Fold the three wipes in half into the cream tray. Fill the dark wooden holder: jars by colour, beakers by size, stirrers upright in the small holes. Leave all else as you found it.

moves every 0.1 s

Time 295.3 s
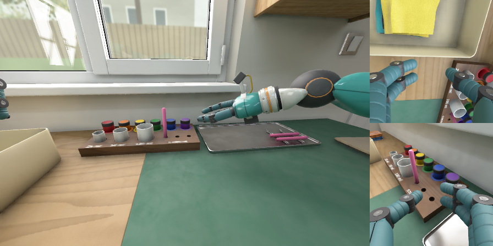C522 R519530340421542544548498588026t500478645i512521647m488521647e621510265 L418518296497598517478483596042t500530645i512471647m488471647e376446227 E488522

R526499506495495489500
R526499506495495489500
R525499506496495488500
R525499506496495488500
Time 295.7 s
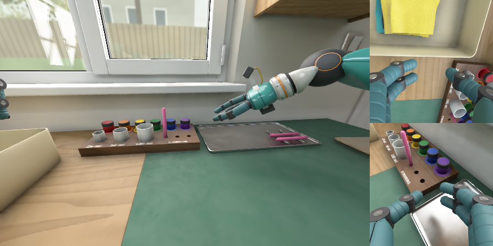C522 R530530342426558535541496591026t500478645i512521647m488521647e624499267 L418518296497598517478483596042t500530645i512471647m488471647e376446227 E488522

R525500506496495488500
R525500506496495488500
R525500506495495488500
R525499506495495489500
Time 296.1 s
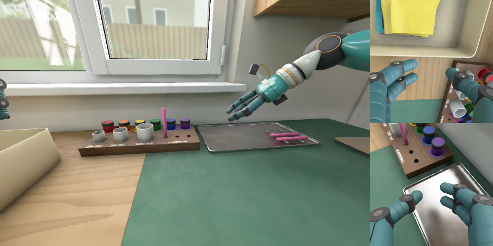C522 R542530344435572525533497594026t500478645i512521647m488521647e625493270 L418518296497598517478483596042t500530645i512471647m488471647e377446227 E488522

R524499506496495489500
R525500506496495488500
R525500506496495488500e495485510
R525500506496495488500
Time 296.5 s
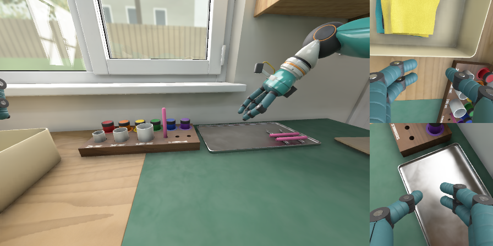C522 R553530346447583516525497597026t500478645i512521647m488521647e623487274 L418518296497598517478482596042t500530645i512471647m488471647e377446227 E488522

R524500506496495488500
R523501506496495488500
R523502506497495488500
R523503505497495488500
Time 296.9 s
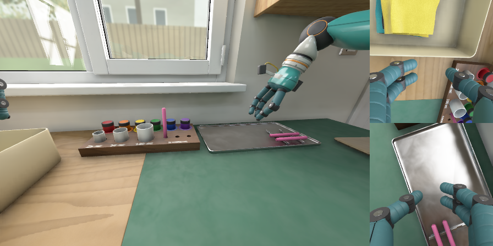C522 R564531349462592507517499599026t500478645i512521647m488521647e620483278 L418518296497598517478483596042t500530645i512471647m488471647e377446227 E488522

R522504504498495488500
R521505504499494488500
R520506504499494487500
R519507504500494487500
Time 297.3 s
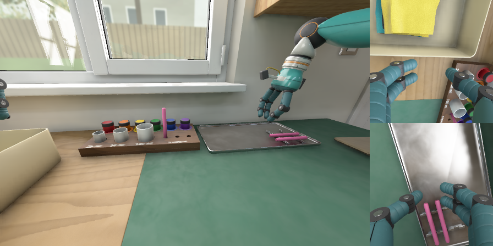C522 R573533350479598503508499600026t500478645i512521647m488521647e617481281 L418518296497598517478483596042t500530645i512471647m488471647e377446227 E488522

R519508504500494488500
R519507504500494488500
R519507504500494488500
R519507504500494488500
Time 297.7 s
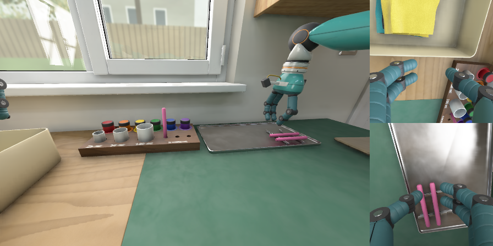C522 R582536352497600502498498600026t500478645i512521647m488521647e615480283 L418518296497598517478483596042t500530645i512471647m488471647e377446227 E488522

R519507504500494488500
R518508504500494489500
R516509503500495490500
R514509502500496492500
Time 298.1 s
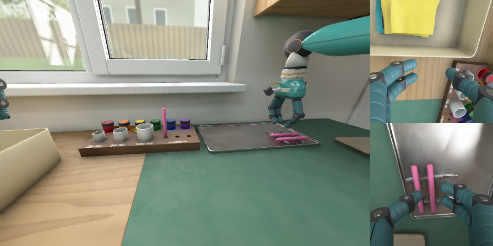C522 R590540353512599502490500600026t500478645i512521647m488521647e613480284 L418518296497598517478483596042t500530645i512471647m488471647e377446227 E488522

R511510502500497494500
R508510501500498496500
R504510501
R502508501
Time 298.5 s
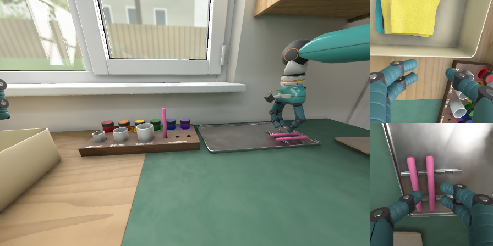C522 R593544354517599502488500599026t500478645i512521647m488521647e612482284 L418518296497598517478483596042t500530645i512471647m488471647e377446227 E488522

R501506500
R501504500
R500502500
hold
hold
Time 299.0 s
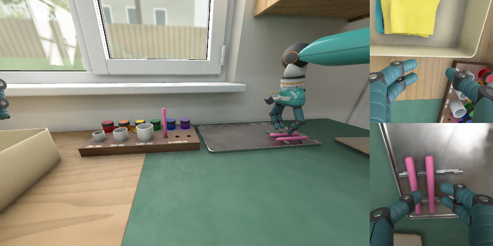C522 R593546354517599502488500599026t500478645i512521647m488521647e612483284 L418518296497598517478483596042t500530645i512471647m488471647e377446227 E488522

Rt500505500i500495500m500495500
R500501500
R500502500t500501500i500499500m500499500
R500502500t500504499i500497499m500497499
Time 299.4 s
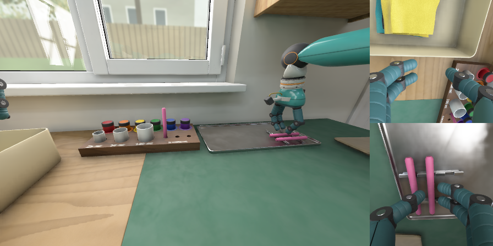C522 R593546354517599502488500599019t500482645i512518647m488518647e612483284 L418518296497598517478483596042t500530645i512471647m488471647e377446227 E488522

R500502500t500501500i500499500m500498500
R500503500t500503499i500497499m500497499
R500504500t500505498i500495499m500496499
R500504500t500500501i500499500m500500501
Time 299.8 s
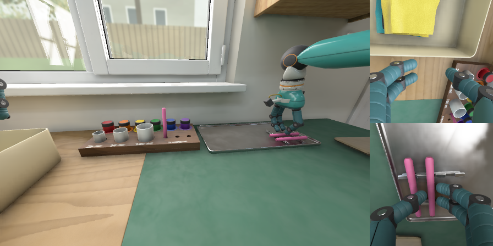C522 R593548354517599502488500599011t500486644i512514646m488514646e612483284 L418518296497598517478483596042t500530645i512471647m488471647e377446227 E488522

R500503500i500501501m500501501
R500503500i500502501
R500504500t500499500
R500504500
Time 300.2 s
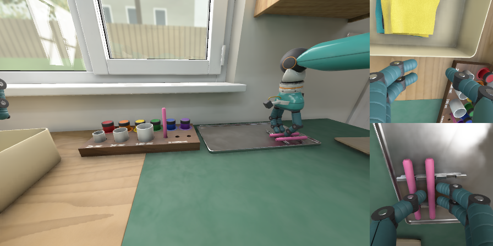C522 R593549354517599502488500599015t500484646i512515647m488516647e612484284 L418518296497598517478483596042t500530645i512471647m488471647e377446227 E488522

R500504500
R500504500
R500503500
R500503500
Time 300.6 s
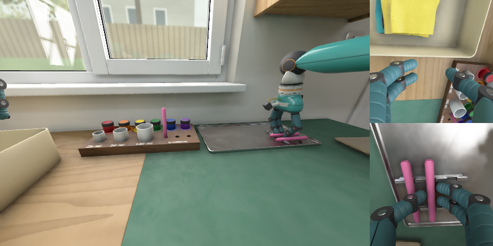C522 R593551354517599502488500599015t500484645i512515647m488516647e612485284 L418518296497598517478483596042t500530645i512471647m488471647e377446227 E488522

hold
R500501500
hold
Rt500499501
hold
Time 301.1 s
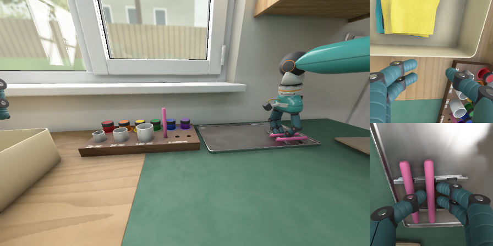C522 R593551354517599502488500599015t500484645i512515647m488516647e611485285 L418518296497598517478483596042t500530645i512471647m488471647e377446227 E488522

Rt500504500i500495500m500495500
Rt500505500
Rt500506500i500495500m500495500
Rt500501500i500499500m500494500
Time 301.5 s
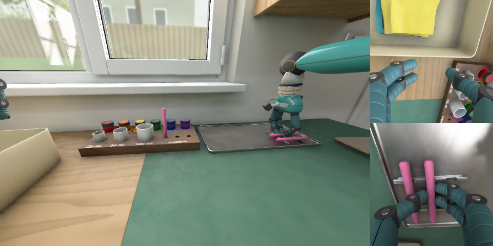C522 R593551354517599502488500599009t500487646i512512647m488512647e611485284 L418518296497598517478483596042t500530645i512471647m488471647e377446227 E488522

Rt500503499i500497499m500497499
Rt500506497i500495498m500495498
Rt500508496i500494497
Rt500509497i500494498m500495498
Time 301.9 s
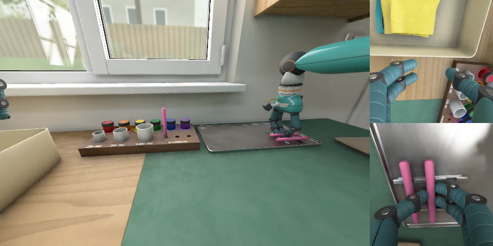C522 R593551354517599502488500599007t500487646i512512647m488511647e611485284 L418518296497598517478483596042t500530645i512471647m488471647e377446227 E488522

Rt500508497i500494498
Rm500494498
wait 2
R500499500
R500497500
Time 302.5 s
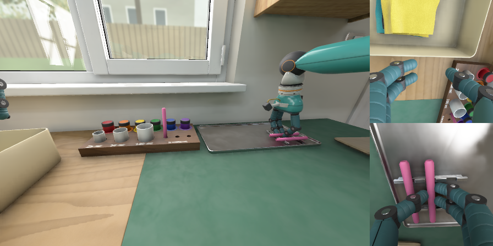C522 R593551354517599502488500599007t500487646i512512647m488511647e611485284 L418518296497598517478483596042t500530645i512471647m488471647e377446227 E488522

R500495500
R500492500
R500490500
R500488500
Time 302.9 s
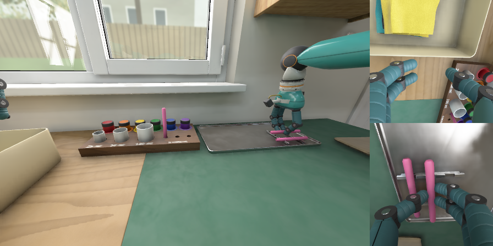C522 R593547354517599502488500599007t500487646i512512647m488511647e612484284 L418518296497598517478483596042t500530645i512471647m488471647e377446227 E488522

R499487500
R499487500
R497488500500502502500
R493489500500503504500
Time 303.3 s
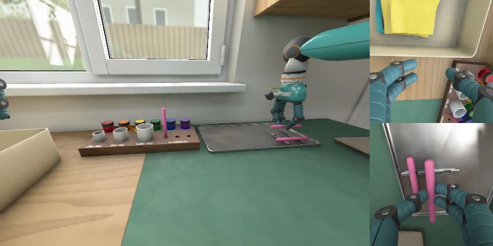C522 R592542354515599502489500599007t500487646i512512647m488511647e612482284 L418518296497598517478483596042t500530645i512471647m488471647e377446227 E488522

R489490499501504506500
R486491498501505508500
R484492497501506510500
R482493497501507511500
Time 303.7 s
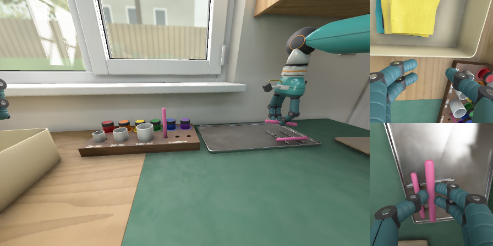C522 R585538353502600503498497600007t500487646i512512647m488511647e614481283 L418518296497598517478483596042t500530645i512471647m488471647e377446227 E488522

R481494497501508511500
R480493497502508511500
R481493497502507511500
R481493497501507512500
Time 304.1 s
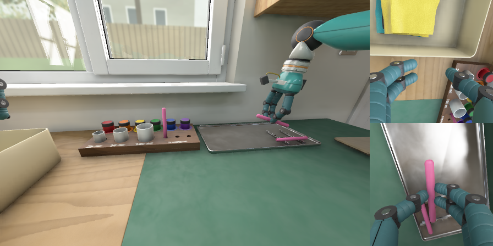C522 R577535352486599506510495599007t500487646i512512647m488511647e616482281 L418518296497598517478483596042t500530645i512471647m488471647e377446227 E488522

R481493497501508512500
R481494497501508511500
R480494497502507511500e506500494
R480494497502507511500
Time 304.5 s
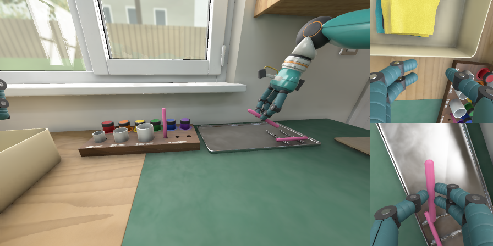C522 R567532351471595511522495597007t500487646i512512647m488511647e618483279 L418518296497598517478482596042t500530645i512471647m488471647e377446227 E488522

R481493497501507511500
R481495497501507512500
R480493497502507512500
R480494496502507511500
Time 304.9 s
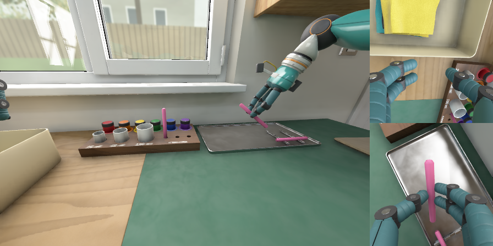C522 R558529350456588517533498594007t500487646i512512647m488511647e621485276 L418518296497598517478483596042t500530645i512471647m488471647e377446227 E488522

R479495497502506512500
R478496497503505512500
R477498497504504512500
R476499497505503512500
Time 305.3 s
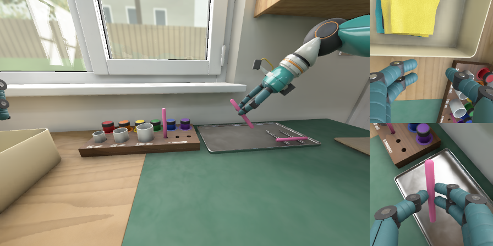C522 R548528348443578525540500592007t500487646i512512647m488511647e623489273 L418518296497598517478483596042t500530645i512471647m488471647e377446227 E488522

R475500497506503512500
R474500497506502512500
R474501497506502512500
R474500497506502512500
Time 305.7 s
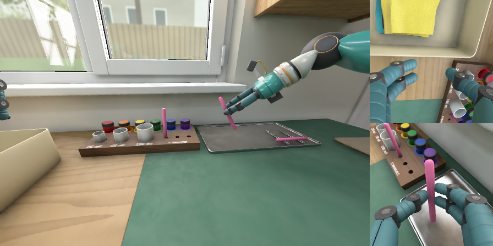C522 R537528347431564534543499590007t500487646i512512647m488511647e623496270 L418518296497598517478483596042t500530645i512471647m488471647e377446227 E488522

R474500497506502512500e498516495
R475500497506502512500e497517496
R474501497506502512500e495520495
R474501497506502513500
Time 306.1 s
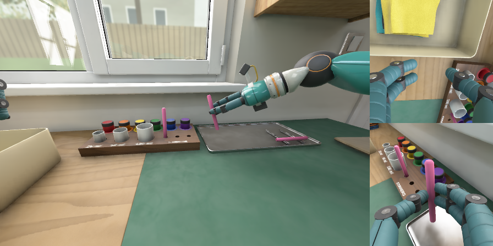C522 R525527346422548541546499589007t500487646i512512647m488511647e621503268 L418518296497598517478483596042t500530645i512471647m488471647e376446227 E488522

R474500497506502513500
R474502497506502512500
R475501497506502511500
R477501497505502509500
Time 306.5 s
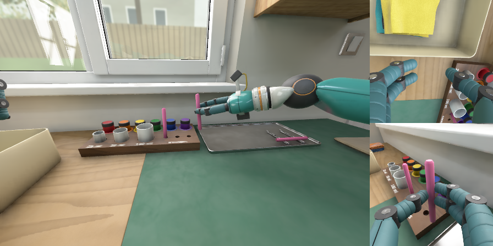C522 R514527345417530547549500587007t500487646i512512647m488511647e616514266 L418518296497598517478483596042t500530645i512471647m488471647e377446227 E488522

R479502497504502508500
R480503498503501506500
R482504499502501504500
R484504500502502503500
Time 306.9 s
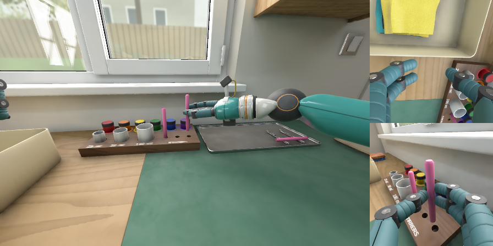C522 R505528345416521550551500586007t500487646i512512647m488511647e610521266 L418518296497598517478483596042t500530645i512471647m488471647e377446227 E488522

R485505499
R486504499501501501500
R488503500501501502500
R491503500
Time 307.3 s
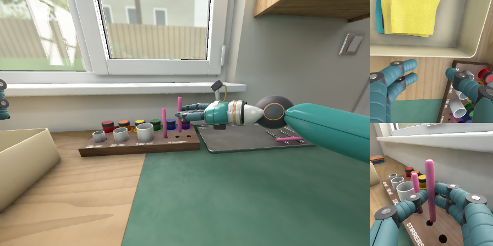C522 R499530345416518551552500585007t500487646i512512647m488511647e604527265 L418518296497598517478483596042t500530645i512471647m488471647e377446227 E488522

R494502499
R496501499500501500500
hold
hold
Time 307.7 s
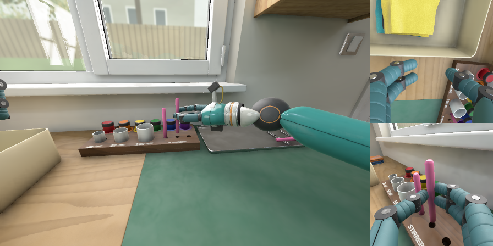C522 R498531344416518552553500585007t500487646i512512647m488511647e602529264 L418518296497598517478483596042t500530645i512471647m488471647e377446227 E488522

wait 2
R500501500
R500502500
R499503500
R499503499
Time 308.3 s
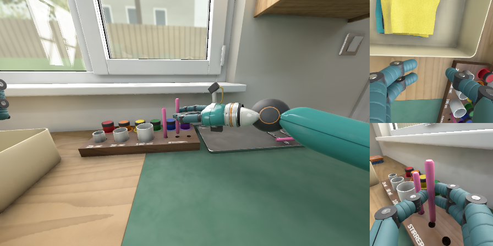C522 R498531344417518552553500585007t500487646i512512647m488511647e602530264 L418518296497598517478483596042t500530645i512471647m488471647e377446227 E488522

R499503499
R499503499500500499500
R499503499
R500503500
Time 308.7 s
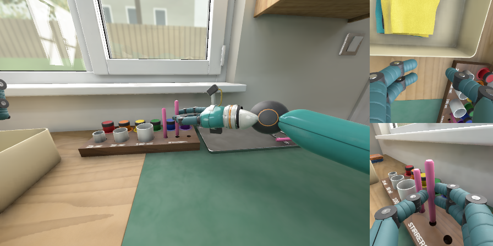C522 R497533344417518552553500585007t500487646i512512647m488511647e601530264 L418518296497598517478483596042t500530645i512471647m488471647e377446227 E488522

R500504500
R500504500
R500504500
R500504500
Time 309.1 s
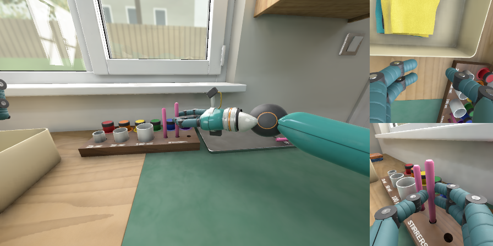C522 R497534344417518552553500585007t500487646i512512647m488511647e601530264 L418518296497598517478483596042t500530645i512471647m488471647e377446227 E488522

R500504500
R500505500
R500505500
R501504500
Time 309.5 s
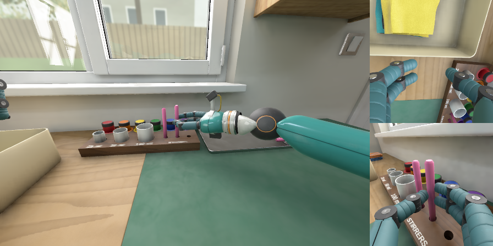C522 R497536344417518552553500585007t500487646i512512647m488511647e601530264 L418518296497598517478483596042t500530645i512471647m488471647e377446227 E488522

R500504500
R500504500
hold
R500501500
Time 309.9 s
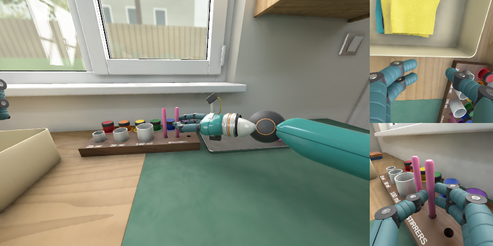C522 R497538344417518552553500585007t500487646i512512647m488511647e601530264 L418518296497598517478483596042t500530645i512471647m488471647e377446227 E488522

R500501500
hold
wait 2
Rt500504498i500497499m500497498
Rt500499500i500499500m500499500
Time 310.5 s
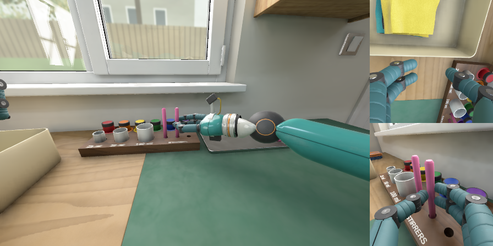C522 R497538344417518552553500585007t500487646i512512647m488511647e601530264 L418518296497598517478483596042t500530645i512471647m488471647e377446227 E488522

Rt500498500i500502500m500502500
Rt500498500i500503500m500503500
Rt500497500i500504500m500504500
Rt500493500i500508500m500508500
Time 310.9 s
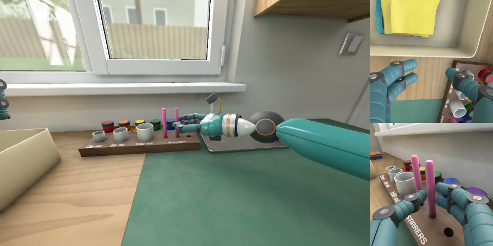C522 R497538344417518552553500585012t500484646i512514647m488514647e601530264 L418518296497598517478483596042t500530645i512471647m488471647e377446227 E488522

Rm500508500
Rm500506500
hold
hold
